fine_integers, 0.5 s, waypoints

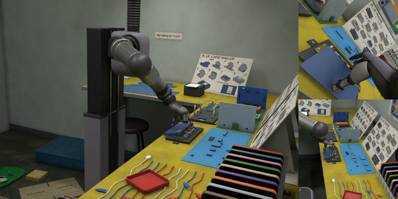R 364 -84 43, 10 0 -99, 99 -4 10, 59, tips 13 -9 104, 13 88 104, 5 36 62, -8 34 56. Base. Camera 831 -1435 515, -42 88 -24, 90 44 4
36447,-8424,4305,22087,21294,1155,5894,1326,-925,10368,1256,8837,10387,531,3621,6200,-828,3388,5588,0,0,0

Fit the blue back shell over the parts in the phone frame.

34381,-8270,4247,21451,20700,2310,5916,1302,-910,10381,1258,8806,10390,533,3635,6176,-827,3388,5599,2,0,0
